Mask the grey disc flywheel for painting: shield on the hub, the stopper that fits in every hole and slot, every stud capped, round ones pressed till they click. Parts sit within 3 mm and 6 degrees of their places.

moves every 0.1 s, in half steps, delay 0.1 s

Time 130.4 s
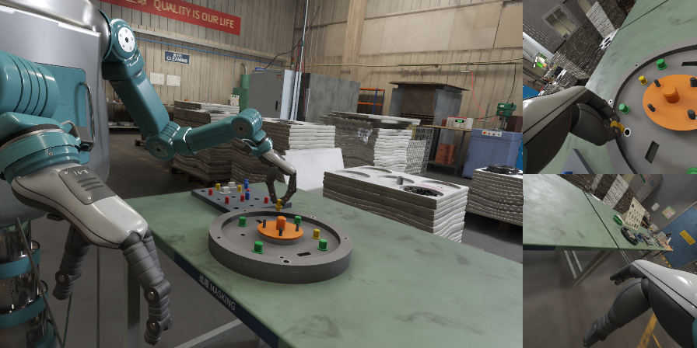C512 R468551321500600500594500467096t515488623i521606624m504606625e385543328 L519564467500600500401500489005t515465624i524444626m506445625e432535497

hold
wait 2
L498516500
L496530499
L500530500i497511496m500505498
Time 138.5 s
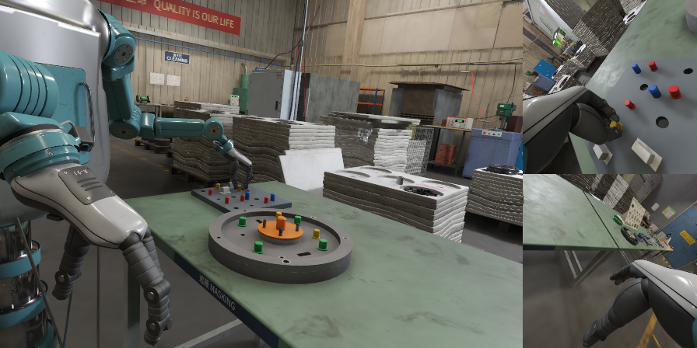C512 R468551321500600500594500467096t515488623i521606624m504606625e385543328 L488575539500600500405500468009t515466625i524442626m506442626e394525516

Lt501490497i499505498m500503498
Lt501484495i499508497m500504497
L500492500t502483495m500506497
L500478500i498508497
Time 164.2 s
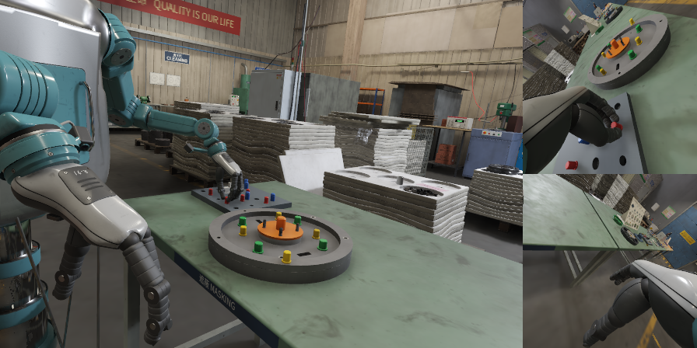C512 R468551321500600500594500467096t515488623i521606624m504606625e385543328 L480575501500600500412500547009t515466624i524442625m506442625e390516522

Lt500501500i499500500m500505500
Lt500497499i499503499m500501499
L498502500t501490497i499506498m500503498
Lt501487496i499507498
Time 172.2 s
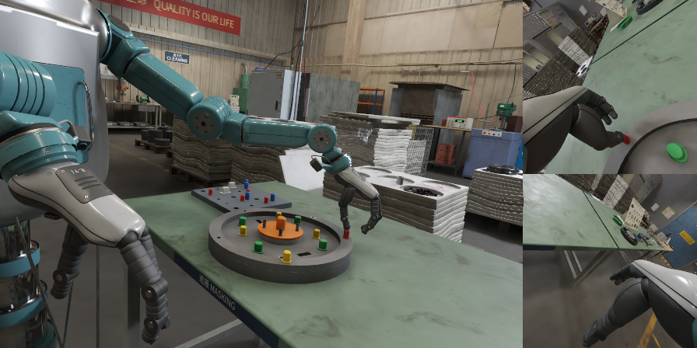C512 R468551321500600500594500467096t515488623i521606624m504606625e385543328 L563566435501600500403501525025t515474624i524434625m506435625e470513459

L495552505
Lt500495500
Lt500494500
Lt500493500
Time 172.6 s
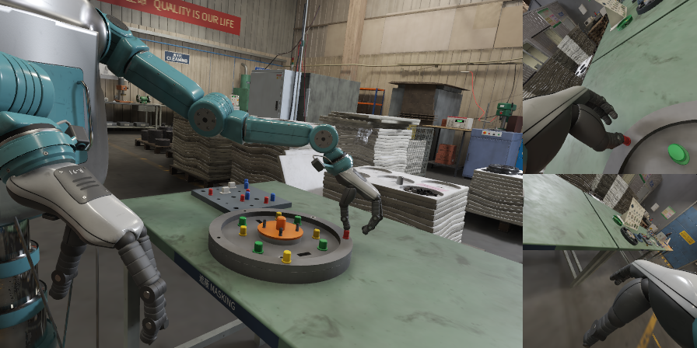C512 R467551321500600500594500467096t515488623i521606624m504606625e385543328 L563566435500600499403500525026t515476624i524434625m506435625e472511458

L493538505t501492500
L495516505t501492499
L497496505t501492499
L498482502
L493470509t500498500
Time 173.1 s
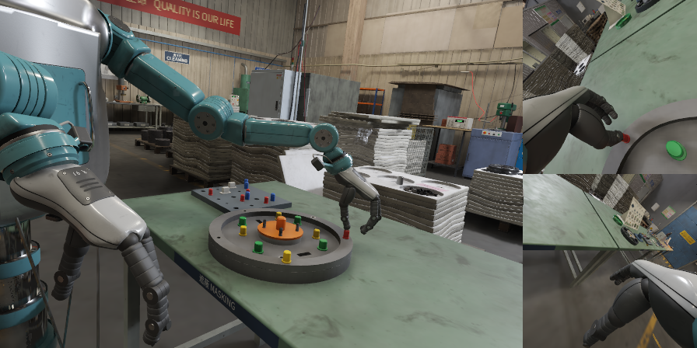C512 R468552321500600500594500467096t515488623i521606624m504606625e385543328 L563566435498600500403499525021t515470624i524434625m506435625e471513460

L483470525500498498500t500503500
L471480547500494500500t500505500
L456492569500492500500t500504500
L444498583500492500500
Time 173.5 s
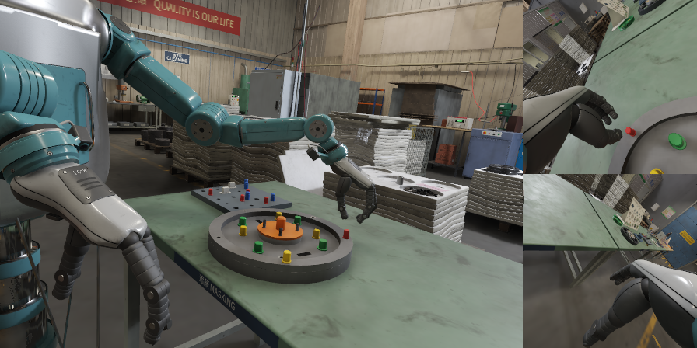C512 R468551321500600500594500467096t515488623i521606624m504606625e385543328 L560561440500600500403500523020t515470624i524434625m506435625e467518465

L439500590500490500500
L439500590500490500500
L441502590500490502500
L441502590500490502500
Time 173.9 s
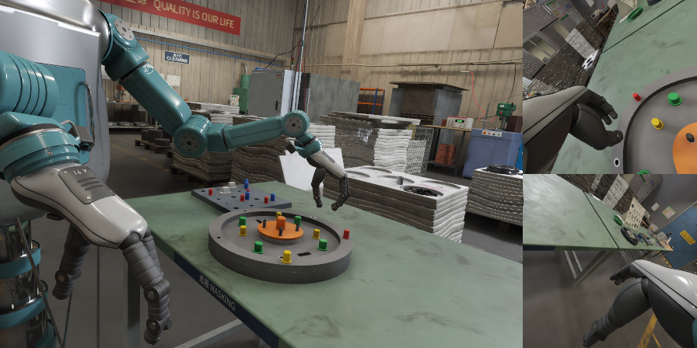C512 R468551321500600500594500467096t515488623i521606624m504606625e385543328 L547560458501600500401501517022t515472624i524434625m506435625e455528480

L439500590500490502500
L439500590500490500500
L441500590500490500500
L441502590500490502500e438508546
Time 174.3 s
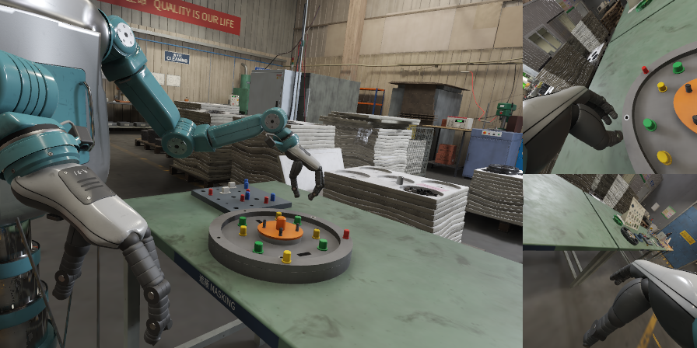C512 R468551321500600500594500467096t515488623i521606624m504606625e385543328 L535560476501600500400501509022t515472624i524434625m506435625e442532493

L439502590500490502500
L439504590500490502500
L441508590500488500500
L446520583500490500500
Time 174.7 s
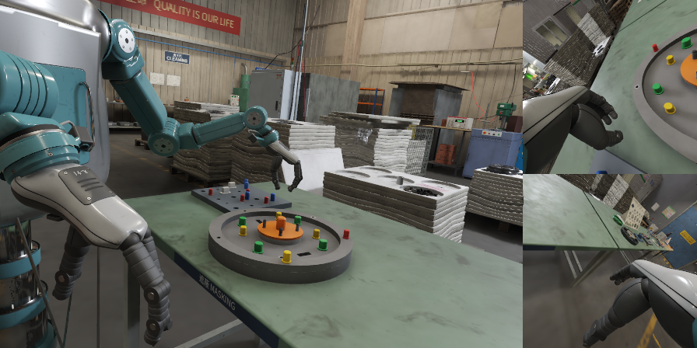C512 R468551321500600500594500467096t515488623i521606624m504606625e385543328 L522561495500600500400500502022t515472624i524434625m506435625e429533503

L452538570
L467546549500498502500
L484544527
L495532509
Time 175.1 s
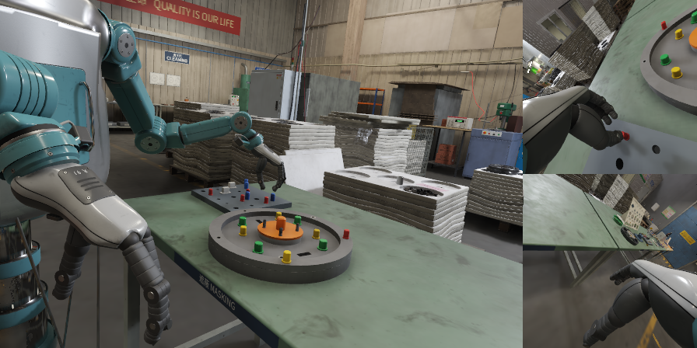C512 R468551321500600500594500467096t515488623i521606624m504606625e385543328 L512567509500600500400500498022t515472624i524434625m506435625e418533507

hold
hold
hold
hold
hold
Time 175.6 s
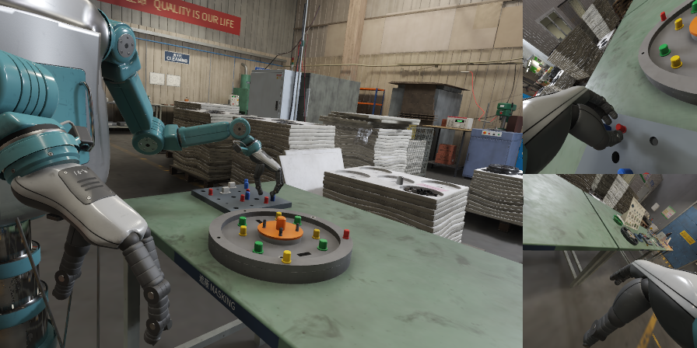C512 R468551321500600500594500467096t515488623i521606624m504606625e385543328 L511571511500600500400500497022t515472624i524434625m506435625e417534506

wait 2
L500508500
L500516500
L500522498
L500520498
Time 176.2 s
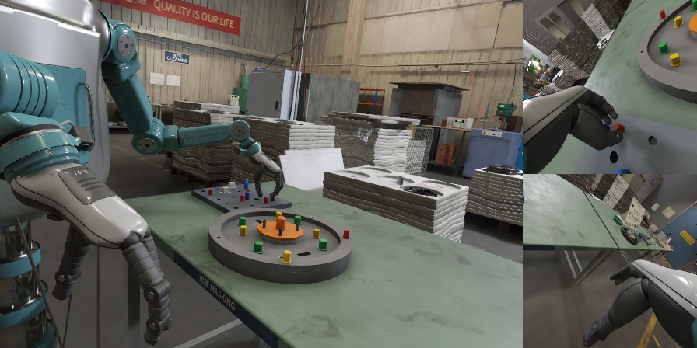C512 R468551321500600500594500467096t515488623i521606624m504606625e385543328 L511573511500600500400500498022t515472624i524434625m506435625e416534506

L500512500
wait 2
L500500500
hold
Lt500496500i500504500m500505500
hold
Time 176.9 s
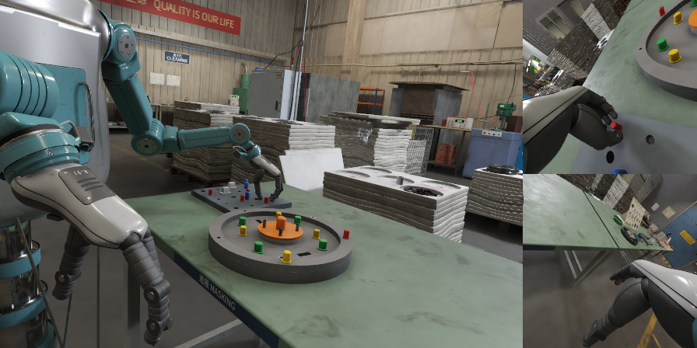C512 R468551321500600500594500467096t515488623i521606624m504606625e385543328 L511575510500600500400500498022t515472624i524434625m506435625e416534505

Lt500496500i500504500m500505500
Lt500497500i500505500m500505500
Lt500497500m500505500
Lt500497500i500505500m500505500
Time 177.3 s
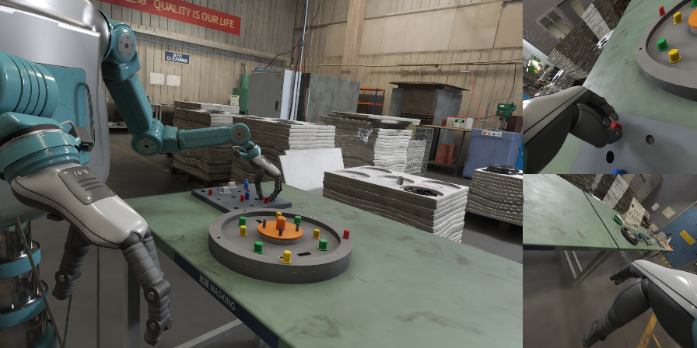C512 R468551321500600500594500467096t515488623i521606624m504606625e385543328 L511575510500600500400500498013t515467624i524439625m506441625e416534505

Lt500497500i500505500m500505500
Lt500501500i500505500m500501500
Lt499500500i500501500m500501499
Lt500493498i499502499m500503498
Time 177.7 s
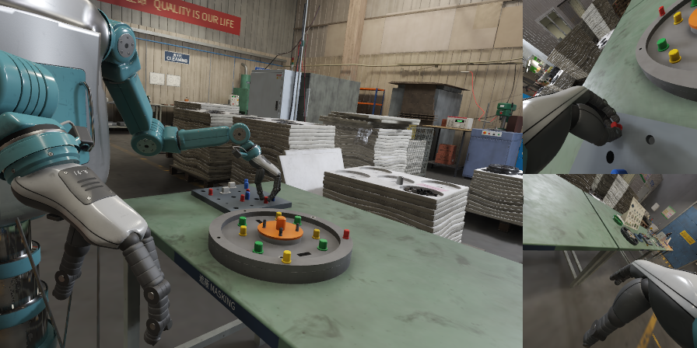C512 R468551321500600500594500467096t515488623i521606624m504606625e385543328 L511575510500600500400500497007t515466624i524444626m506445626e416534505

Lt501487496i498504498m500506497
hold
L500492500i499505498
L500478500t501490497
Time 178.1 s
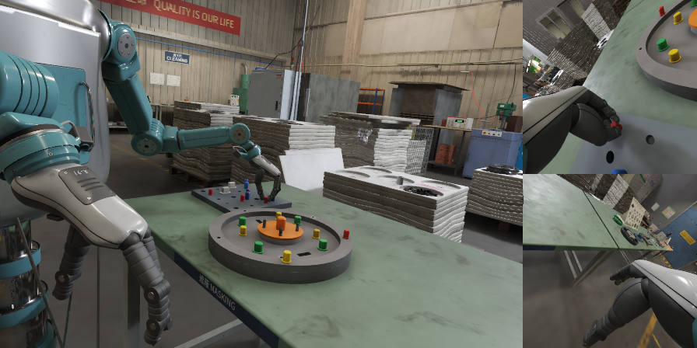C512 R468551321500600500594500467096t515488623i521606624m504606625e385543328 L511575511500600500400500497005t515464624i524444625m507445625e416534505

L503460495
L508448487500502500500
L524444468500506500500
L542450441500510500500
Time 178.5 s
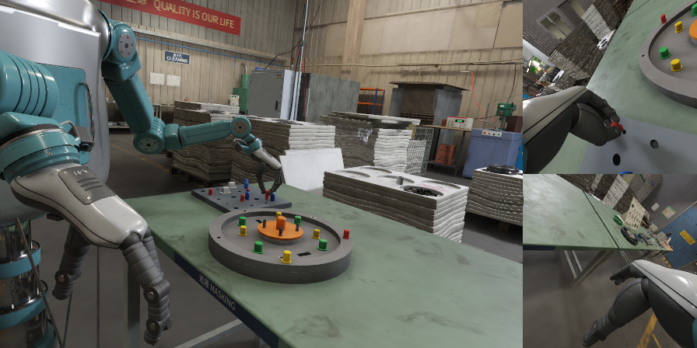C512 R468551321500600500594500467096t515488623i521606624m504606625e385543328 L512568509500600500400500498005t515464624i524444625m507445625e418533507

L559462418500514500500
L565478407500514500500
L569490405500514500500
L568496403500514500500
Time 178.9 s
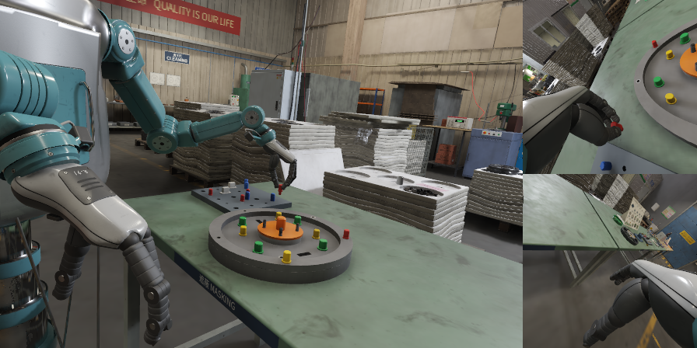C512 R468551321500600500594500467096t515488623i521606624m504606625e385543328 L523560494500600500400500507005t515464624i524444625m507445625e430531504

L567500405500514498500m499506497
L563500410498512498500t502488496i498506498m499507497
L552504428498508498500t502486496i498507498m499508497
L540510456t502486495i498507497
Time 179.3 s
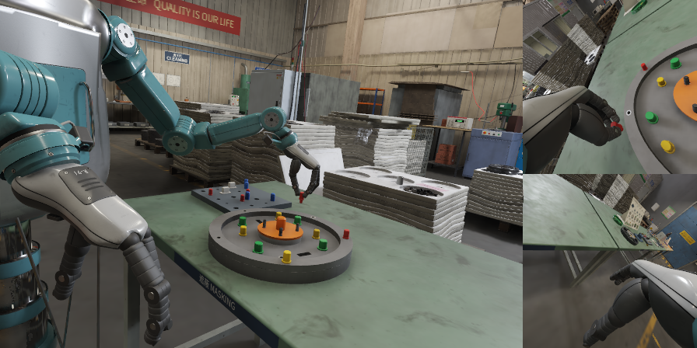C512 R468551321500600500594500467096t515488623i521606624m504606625e385543328 L537560475499600500401499516004t515464624i524444625m507446625e445530494

L525514480i498508497
Lt501491497i499506497m499505497
Li499506498
Lt500491497
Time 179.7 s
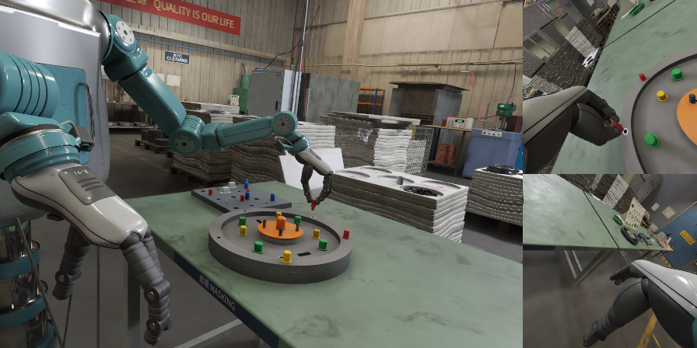C512 R468551321500600500594500467096t515488623i521606624m504606625e385543328 L543562469500600500402500517004t516464624i524444625m506446625e450529489

Lm500504498
hold
hold
hold
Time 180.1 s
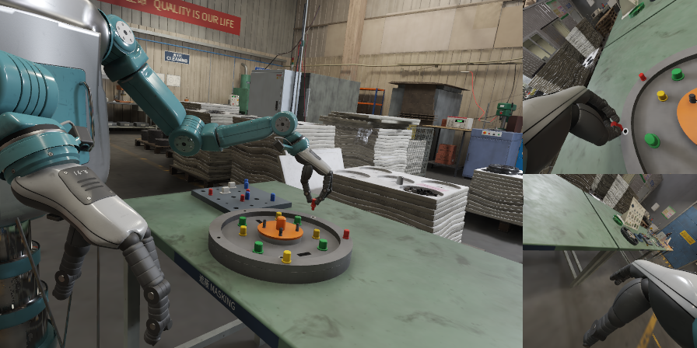C512 R468551321500600500594500467096t515488623i521606624m504606625e385543328 L543562469500600499402500517004t516464624i524444625m506447625e450529489

L500510498
L498520498
L502522500
L507518503
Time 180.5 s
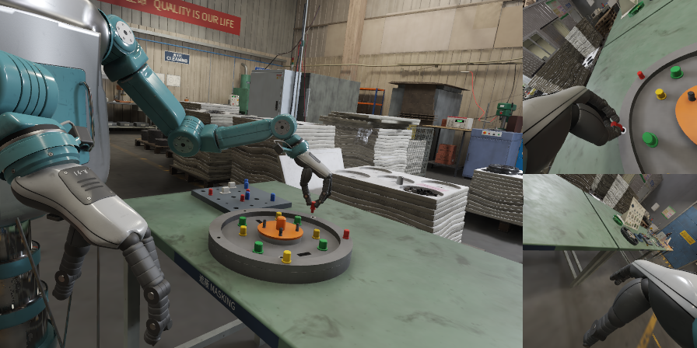C512 R468551321500600500594500467096t515488623i521606624m504606625e385543328 L542564469500600500402500517004t516464624i524444625m506447625e450529489

L509516503
L507514503
L502512502
L500510500
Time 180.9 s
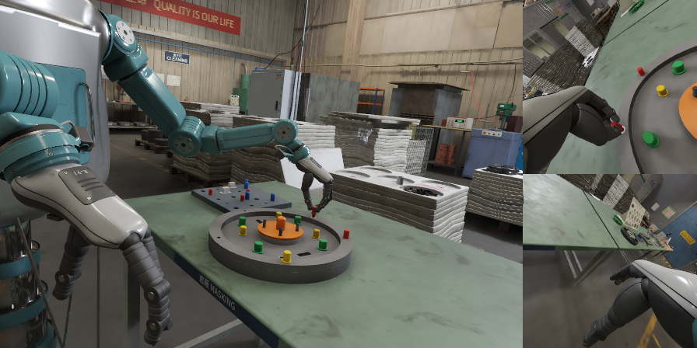C512 R468551321500600500594500467096t515488623i521606624m504606625e385543328 L544568470500600499402500517004t516464624i524444625m506447625e450529488

hold
L500504500
hold
hold
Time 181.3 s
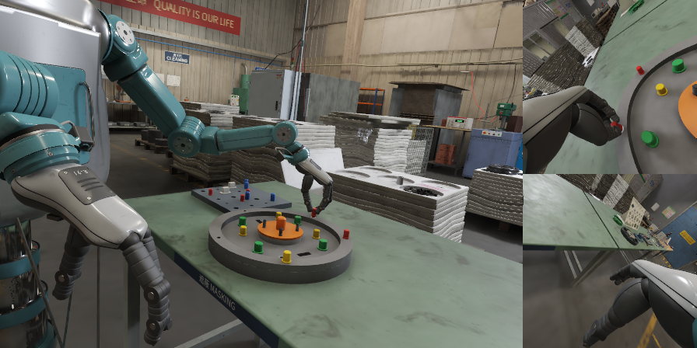C512 R468551321500600500594500467096t515488623i521606624m504606625e385543328 L544569470500600499402500517004t516464624i524444625m506447625e450529488

hold
L500502500t500495499i499503499m500502500
L500504500t500501500i500501500m500501500
Li500499500m500499500
L500502498t500501500i500498500m500498500
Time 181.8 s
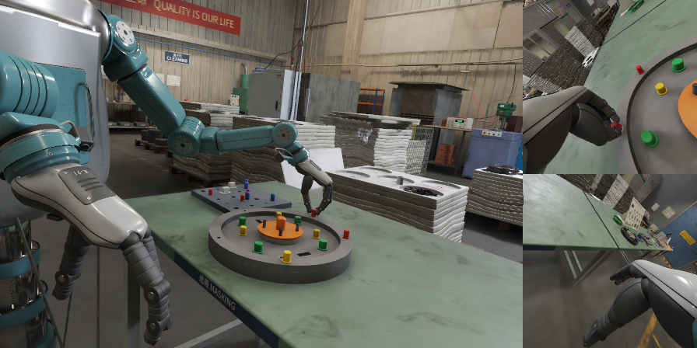C512 R468551321500600500594500467096t515488623i521606624m504606625e385543328 L544569470500600499401500517006t516465624i524443626m506446626e450530487

Lt500501500i500497500m500497500
L500500500t500502500i500497500m500497500
L500496500t500508500i500493500m500489500
L500490500t500507500m500491500
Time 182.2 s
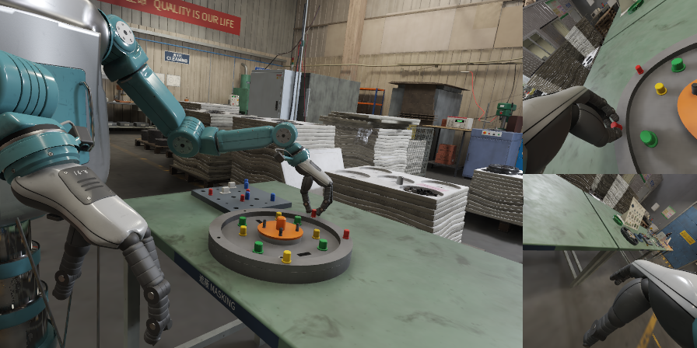C512 R468551321500600500594500467096t515488623i521606624m504606625e385543328 L544569469500600499402500517011t516467624i524440626m506443625e450530487

L504480499t500504500
L510474499
L522482497t500499500
L526496496
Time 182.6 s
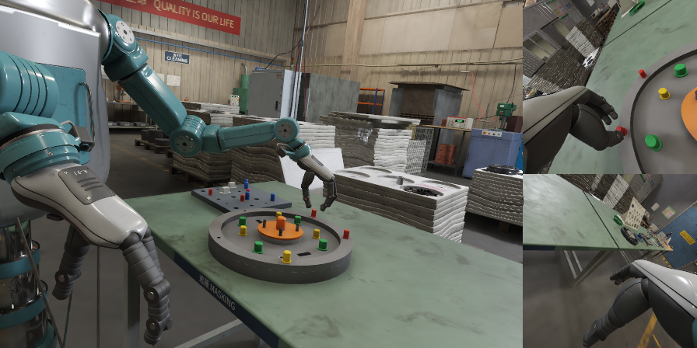C512 R468551321500600500594500467096t515488623i521606624m504606625e385543328 L545565469500600499402500517023t516473624i524435626m506435625e451529488

L519512495
L508524497
L500534500
L498546502t499499500
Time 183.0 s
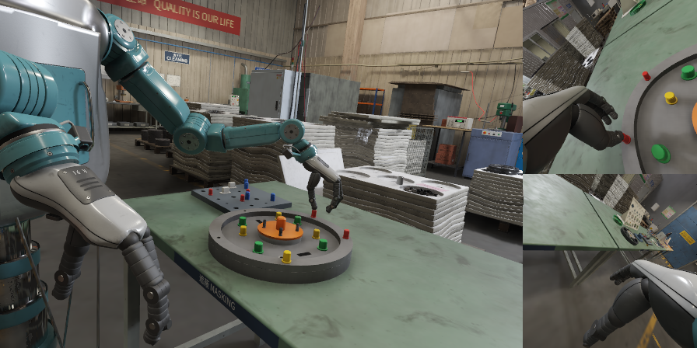C512 R468551321500600500594500467096t515488623i521606624m504606625e385543328 L548566468501600499401501517023t515473624i524435626m506435626e454527485

L498548500
hold
Lt500496501
hold
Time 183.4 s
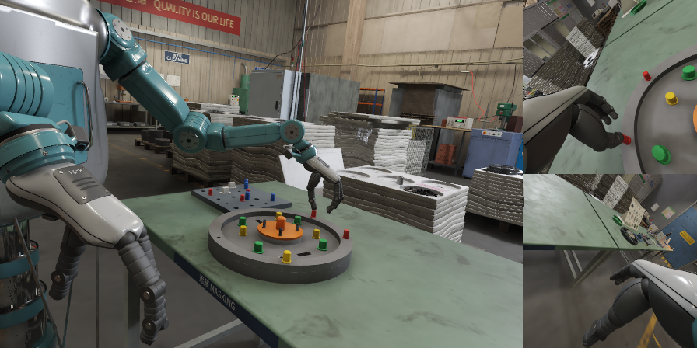C512 R467551321500600500594500467096t515488623i521606624m504606625e385543328 L549566468500600499401501517025t515475624i524435626m506435626e455526485

Lt500495501
L494538503
L496516503t501495500
L496498503t501495500
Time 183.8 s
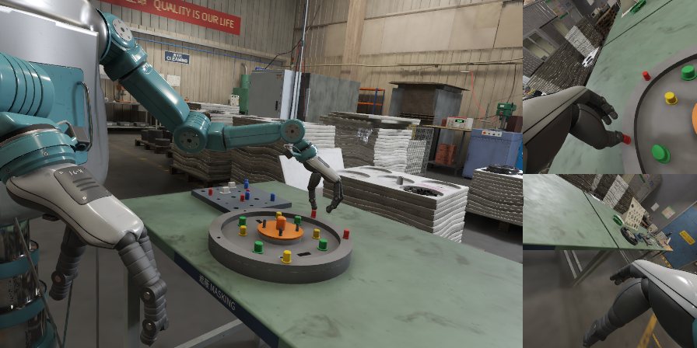C512 R468551321500600500594500467096t515488623i521606624m504606625e385543328 L548566468499600499401500517023t515473625i524435626m506435626e455526485

L498482500
L491472507
L474470518500502498500t500502500
L455480535500504500500e461514536
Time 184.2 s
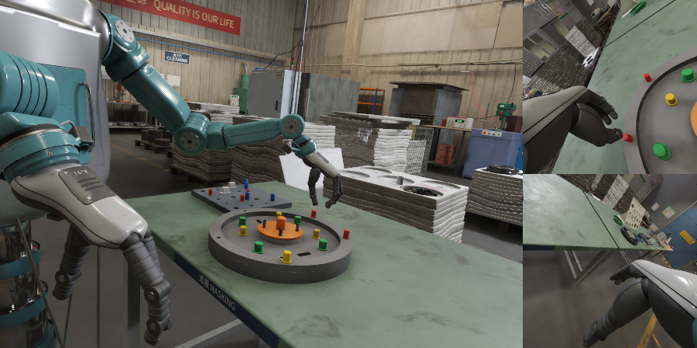C512 R468551321500600500594500467096t515488623i521606624m504606625e386543328 L547563469500600499402500517019t516468625i524435626m506435626e454526486

L433490552500508500500e441518549
L418498563500508500500
L413500566500508500500
L413502566500508502500
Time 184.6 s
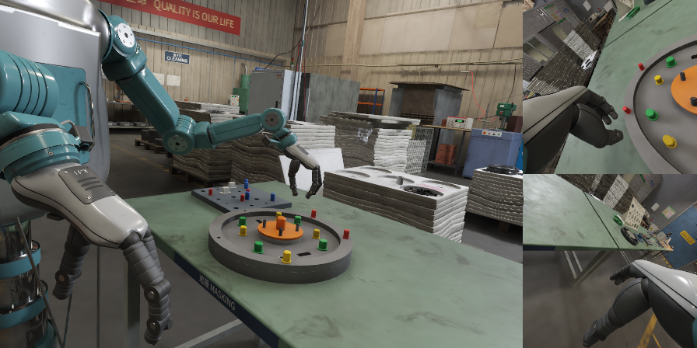C512 R468551322500600500594500467096t515488623i521606624m504606625e385543328 L533561480500600500402501522022t515471625i524435626m506435625e443530496

L413502568500510502500
L411500568500508500500
L411500566500508500500
L413502566500508502500
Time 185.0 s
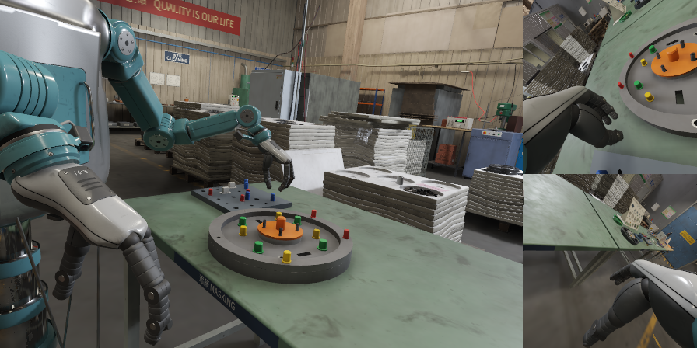C512 R468551322500600500594500467096t515488623i521606624m504606625e385543328 L514561494501600500404501528022t515471625i524435626m506435626e425530508

L413508566500508502500e418496520
L418520563500508502500
L429536553500506502500
L449546538500504502500
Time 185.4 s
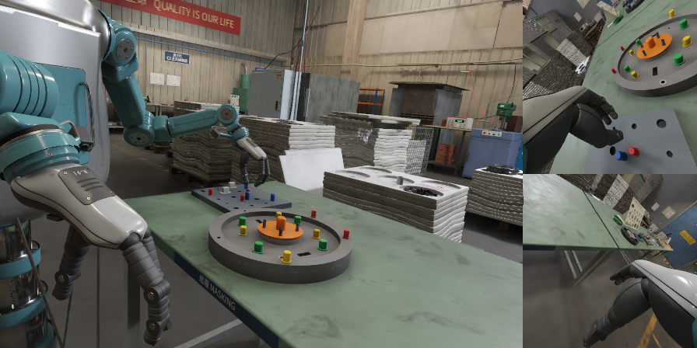C512 R468551321500600500594500467096t515488623i521606624m504606625e385543328 L497563507500600500406500534022t515471625i524435626m506435626e407529513

L475546520
L493532507
L498516500
hold
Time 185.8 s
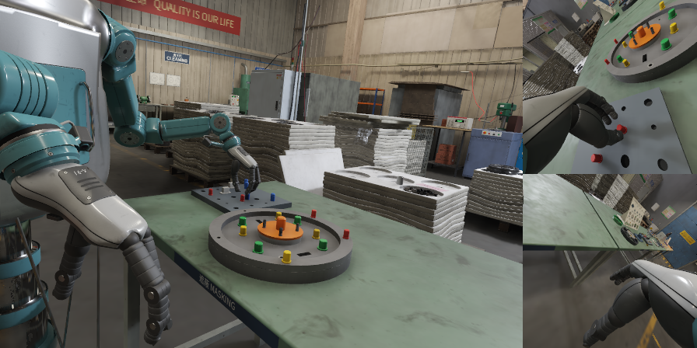C512 R468551321500600500594500467096t515488623i521606624m504606625e385543328 L492571511500600500406500535022t515471625i524435626m506435626e400530511

L500502500
hold
hold
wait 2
L500508500
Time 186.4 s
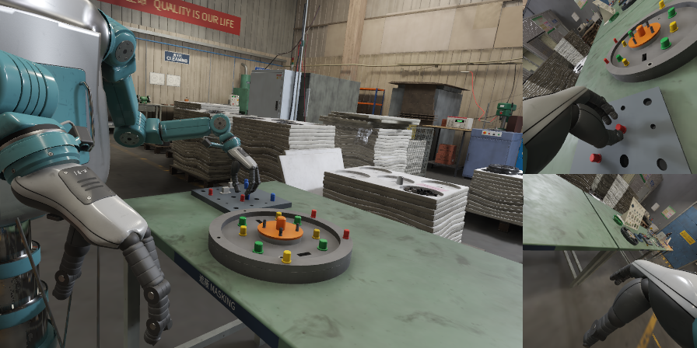C512 R468551321500600500594500467096t515488623i521606624m504606625e385543328 L492571511500600500406500535022t515471625i524435626m506435626e400530511

L500516500
L500520500
L502518500
L502512500
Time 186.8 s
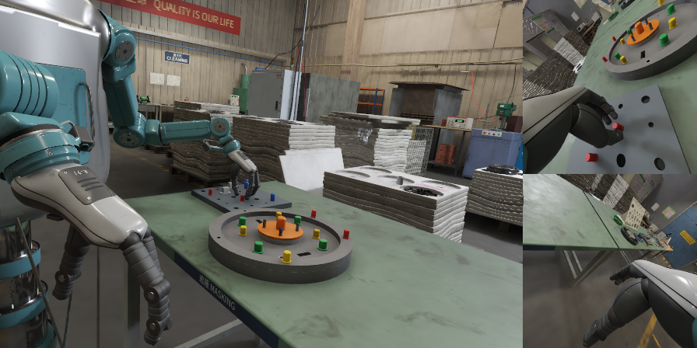C512 R468551321500600500594500467096t515488623i521606624m504606625e385543328 L492574511499600500406500535022t515471625i524435626m506435625e400531511

L500506500
hold
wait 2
Lt500493500i500506500m500505500
hold
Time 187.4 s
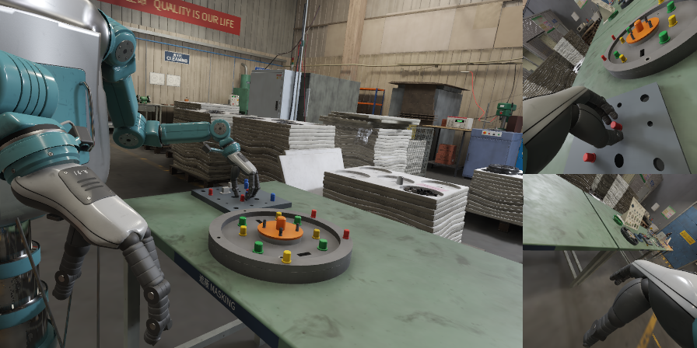C512 R468551321500600500594500467096t515488623i521606624m504606625e385543328 L492575511500600500406500535022t515471625i524435626m506435626e400531510

Lt500493500i500506500m501505500
Lt500494500i500507500m501506500
Lt500494500i500506500m500505500
Lt500499499i500503499m500506499
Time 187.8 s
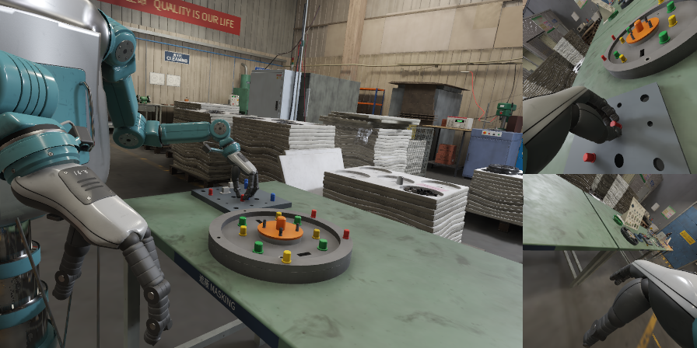C512 R468551321500600500594500467096t515488623i521606624m504606625e385543328 L492575511500600500406500535008t515464625i524441626m507440626e400531510

Lt500493498i499504499m500502499
Lt501487496i498506498m500504498
Lt502480493i498508497m499505497
Lt502483494m499506497
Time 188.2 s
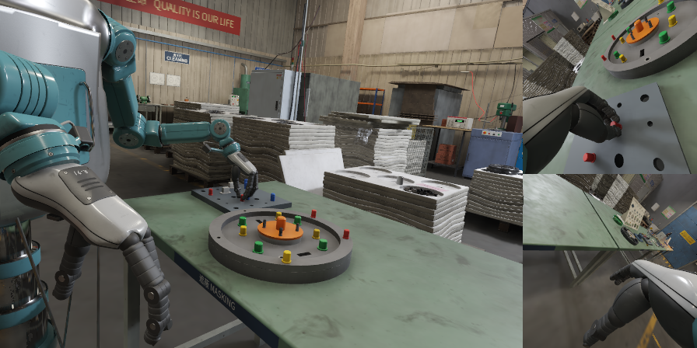C512 R468551321500600500594500467096t515488623i521606624m504606625e385543328 L492575511500600500406500535005t515463625i524444626m507443626e400531510

L500492500
L500476500i498509497m500507497
L501460496
L504450489
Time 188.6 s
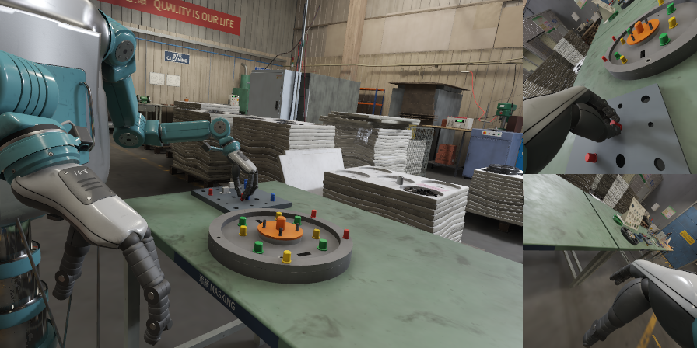C512 R468551321500600500594500467096t515488623i521606624m504606625e385543328 L492573511500600500406500535003t515461625i525444626m506443626e400530511

L507446467t502484494
L515448435500498500500
L521458410m499508496
L525472397500498500500t502484494i497510496e537520478
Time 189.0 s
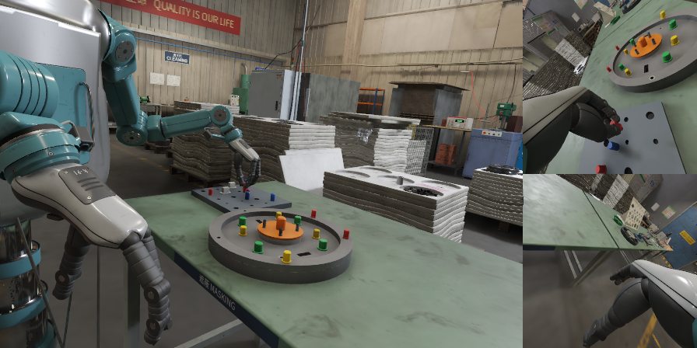C512 R468551322500600500594500467096t515488623i521606624m504606625e385543328 L493563504500600500406500534002t515461624i525444626m507443626e402529512

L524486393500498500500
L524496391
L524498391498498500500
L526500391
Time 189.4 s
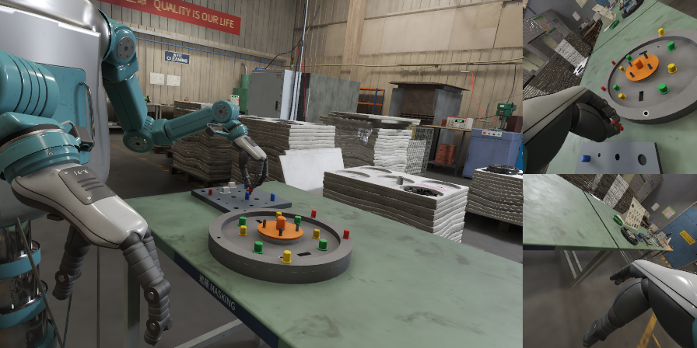C512 R468551321500600500594500467096t515488623i521606624m504606625e385543328 L499559482500600501406499533001t515460624i525444626m506444625e411533507

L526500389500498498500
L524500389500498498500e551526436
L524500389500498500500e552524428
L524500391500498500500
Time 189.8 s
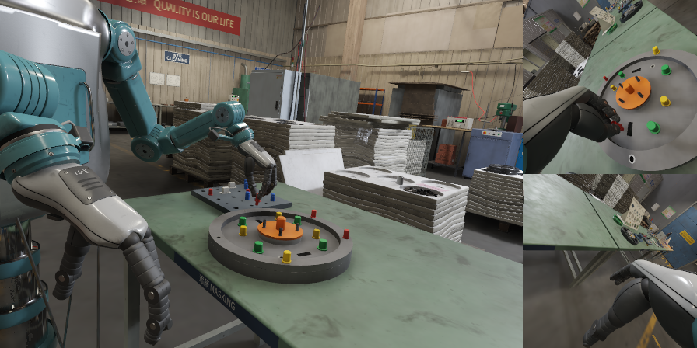C512 R468551322500600500594500467096t515488623i521606624m504606625e385543328 L504559459500600500405500531001t515460624i525444626m506444625e422538497

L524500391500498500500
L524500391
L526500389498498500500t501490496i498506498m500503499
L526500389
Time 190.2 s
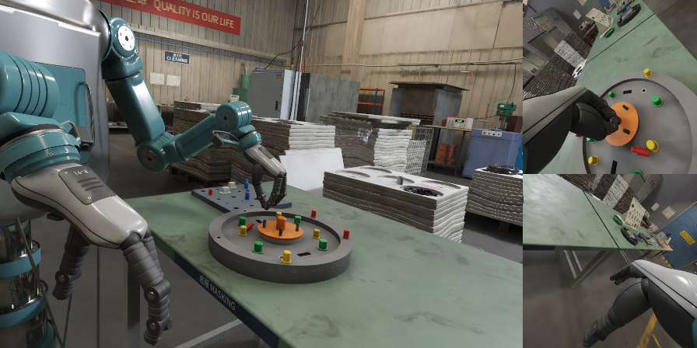C512 R468551322500600500594500467096t515488623i521606624m504606625e385543328 L509559436500600501405499530000t515454622i524447625m506447623e432541481

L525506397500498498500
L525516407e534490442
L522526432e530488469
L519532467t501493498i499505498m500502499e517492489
